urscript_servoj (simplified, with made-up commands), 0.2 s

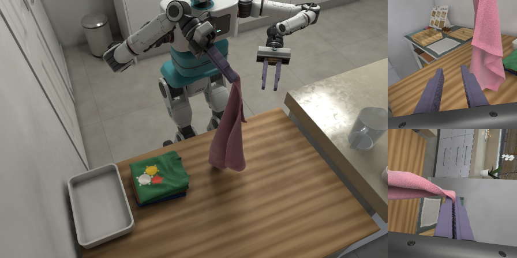R joints 113 46 -65 93 -106 78 -45, 611 -204 1330, 85 23 -47, 49 -7 87, 3. L joints 86 52 -77 127 -136 45 50, 537 35 1122, 72 -61 -32, -66 -75 -5, 34. Torso joints 337. Base. Camera 1175 -628 1952, -56 29 -78, 48 88 -2
right: servoj([1.9712, 0.8038, -1.1403, 1.6285, -1.8472, 1.3608, -0.7816])
right: rq_move(250)
left: servoj([1.5071, 0.9080, -1.3355, 2.2177, -2.3663, 0.7779, 0.8787])
left: rq_move(187)
set_torso([0.337])
set_base([0.000, 0.000, 0.0000])

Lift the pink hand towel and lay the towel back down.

right: servoj([1.9896, 0.7884, -1.1481, 1.6121, -1.8503, 1.3779, -0.8298])
right: rq_move(255)
left: servoj([1.4660, 0.9162, -1.3257, 2.2259, -2.4011, 0.7593, 0.9184])
set_base([0.000, 0.000, 0.0005])
